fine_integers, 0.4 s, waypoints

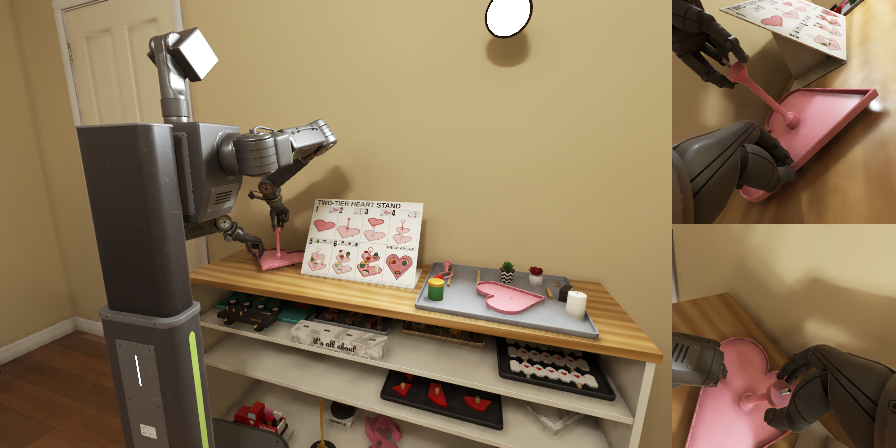R 521 -23 147, -15 -1 -99, 99 2 -15, 35, tips 12 15 105, 20 63 105, 6 63 105, -8 34 55, -18 33 50. L 502 64 24, 15 -13 -98, -58 79 -20, 0, tips 12 -35 104, 17 -45 105, 6 -44 104, -9 -36 47, -18 -35 43. Base. Camera -690 -647 463, 93 29 -22, 29 -96 -2
52089,-2303,14720,-21274,-21679,1682,3522,1203,1508,10458,2010,6275,10512,556,6305,10492,-802,3401,5523,-1814,3284,4992,50235,6420,2367,-9453,28763,-2647,0,1189,-3516,10362,1746,-4455,10500,555,-4415,10395,-878,-3631,4717,-1845,-3524,4275,0,0,0

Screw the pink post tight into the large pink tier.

52049,-2281,14749,-8599,-29741,2077,3484,1196,1557,10460,2007,6280,10509,550,6223,10488,-802,3401,5534,-1776,3279,4933,50258,6428,2189,-9454,28751,-2592,0,1621,-6996,8075,1662,-3245,9976,230,-2299,8719,-888,-3654,4710,-1799,-3477,4316,0,-1,-1
